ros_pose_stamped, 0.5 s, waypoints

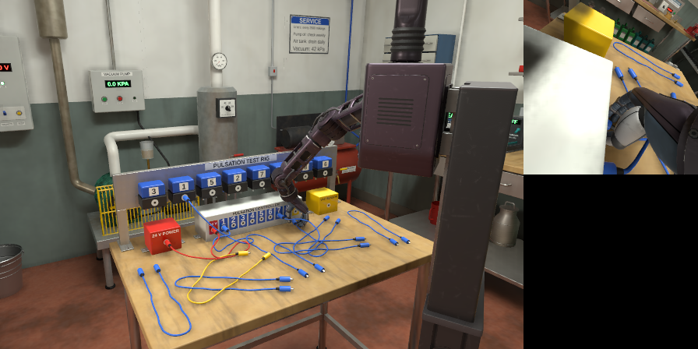R 452 -351 837, 25 -3 -97, -77 -61 -19, 23, tips 13 21 104, 17 57 105, 3 57 105, -11 57 102, -24 59 92. Base. Camera -100 861 1414, 48 -83 -28, -87 -50 0
pose: {position: {x: 0.4518, y: -0.3514, z: 0.8373}, orientation: {x: -0.888, y: 0.441, z: -0.120, w: 0.045}}
gripper: {position: 0.0229}
thumb: {thumb_x: 0.0127, thumb_y: 0.0215, thumb_z: 0.1040}
index: {index_x: 0.0173, index_y: 0.0570, index_z: 0.1053}
middle: {middle_x: 0.0031, middle_y: 0.0570, middle_z: 0.1052}
ring: {ring_x: -0.0105, ring_y: 0.0574, ring_z: 0.1022}
little: {little_x: -0.0237, little_y: 0.0587, little_z: 0.0920}
base: {forward: 0.0000, left: 0.0000, turn_left: 0.000}

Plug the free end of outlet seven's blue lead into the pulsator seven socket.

pose: {position: {x: 0.4501, y: -0.3524, z: 0.8353}, orientation: {x: -0.889, y: 0.440, z: -0.120, w: 0.045}}
gripper: {position: 0.0140}
thumb: {thumb_x: 0.0127, thumb_y: 0.0255, thumb_z: 0.1040}
index: {index_x: 0.0173, index_y: 0.0520, index_z: 0.1053}
middle: {middle_x: 0.0031, middle_y: 0.0526, middle_z: 0.1050}
ring: {ring_x: -0.0105, ring_y: 0.0524, ring_z: 0.1022}
little: {little_x: -0.0227, little_y: 0.0527, little_z: 0.0920}
base: {forward: -0.0002, left: 0.0002, turn_left: 0.000}
